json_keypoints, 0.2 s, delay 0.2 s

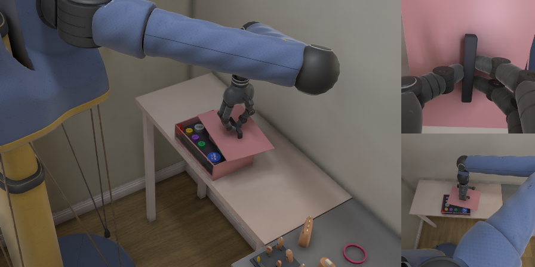R 583 -301 173, -1 -1 -100, -96 29 0, 9, tips 0 -16 176, 15 16 177, -15 16 178. Camera -453 -1245 1325, 51 56 -65, 76 -65 4
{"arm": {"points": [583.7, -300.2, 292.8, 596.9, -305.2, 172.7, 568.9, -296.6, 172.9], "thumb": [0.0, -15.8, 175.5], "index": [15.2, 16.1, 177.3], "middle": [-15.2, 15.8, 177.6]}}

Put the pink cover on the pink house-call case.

{"arm": {"points": [572.3, -273.0, 259.1, 581.7, -274.4, 139.0, 561.9, -271.9, 139.1], "thumb": [0.0, 5.5, 165.0], "index": [15.2, -1.6, 169.9], "middle": [-15.2, -1.7, 170.1]}}
